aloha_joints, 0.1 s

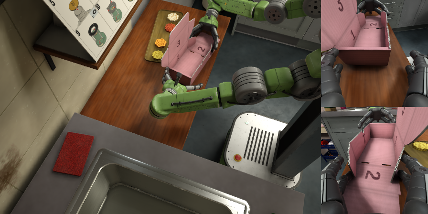R joints 16 9 30 41 115 -128 30, 515 -85 850, -1 95 -31, 100 1 0, 119, tips 19 -72 147, 18 63 149, -18 61 147, -18 -56 147. L joints 22 12 56 6 103 -130 14, 523 160 864, -5 -89 -46, -99 10 -10, 126, tips 19 80 143, 18 -80 143, -18 -79 143, -18 79 143. Torso joints 708. Base. Camera 342 874 1831, 19 -49 -85, -93 -37 0
[0.387, 0.217, 0.970, 0.100, 1.798, -2.272, 0.241, 1.00, 0.019, 0.080, 0.143, 0.018, -0.080, 0.143, -0.018, -0.079, 0.143, -0.018, 0.079, 0.143, 0.283, 0.159, 0.515, 0.716, 2.001, -2.241, 0.529, 0.94, 0.019, -0.072, 0.147, 0.018, 0.063, 0.149, -0.018, 0.061, 0.147, -0.018, -0.056, 0.147, 0.708, 0.000, 0.000, 0.000]

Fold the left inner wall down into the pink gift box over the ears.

[0.355, 0.269, 0.857, 0.055, 1.863, -2.217, 0.245, 1.00, 0.019, 0.081, 0.143, 0.018, -0.079, 0.143, -0.018, -0.080, 0.143, -0.018, 0.080, 0.143, 0.283, 0.162, 0.514, 0.713, 2.003, -2.244, 0.527, 0.93, 0.019, -0.072, 0.147, 0.018, 0.061, 0.149, -0.018, 0.062, 0.147, -0.019, -0.055, 0.148, 0.708, 0.000, 0.000, 0.000]
